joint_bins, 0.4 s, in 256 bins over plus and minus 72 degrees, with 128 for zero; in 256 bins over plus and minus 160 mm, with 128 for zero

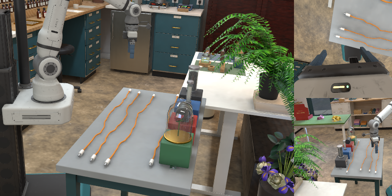R joints -22 8 110 0 62 22, 467 164 233, 0 0 -100, 0 -100 0, 110. Torso joints 416. Camera 290 -1605 687, 14 92 -37, 99 -13 6

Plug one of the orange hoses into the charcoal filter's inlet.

128 128 128 128 129 128 255 99
